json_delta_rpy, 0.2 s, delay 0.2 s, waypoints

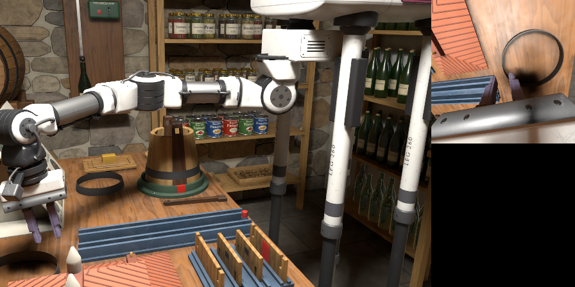R 847 212 101, -14 0 -99, 99 0 -14, 26. Base. Camera 770 980 502, -33 -90 -29, -94 34 2

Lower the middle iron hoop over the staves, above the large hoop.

{"arm": {"position": {"x": -6.0, "y": -0.5, "z": -34.3}, "rotation": {"roll": -0.1, "pitch": -0.7, "yaw": 0.0}}, "base": {"forward": 0.3, "left": 0.0, "turn_left": 0.0}}
